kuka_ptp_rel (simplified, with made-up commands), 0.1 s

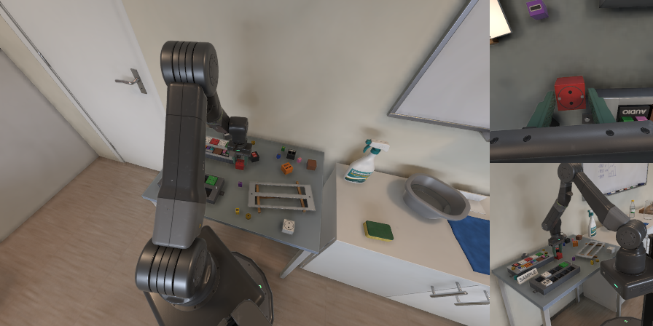R joints 51 55 84 0 41 6, 336 -446 41, 0 1 -100, 84 54 0, 48. Torso joints 479. Base. Head -43 50. Camera -113 -56 737, 47 -44 -77, -69 -73 0

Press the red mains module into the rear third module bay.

GRIP(29.8)
